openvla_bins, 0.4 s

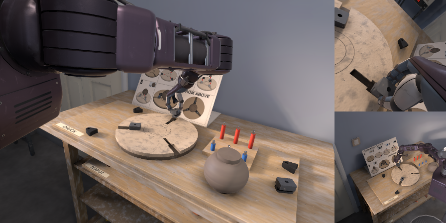R 35 -5 838, 11 95 29, -83 -7 55, 24, tips 13 20 104, 19 57 105, 6 57 105, -9 36 47, -18 35 43. Base. Camera 1239, 5 -92 -40

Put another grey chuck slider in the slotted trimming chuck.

127 135 133 131 125 128 30 128 128 128 128 128 128 128 128 128 128 128 128 128 128 128 128 128 128
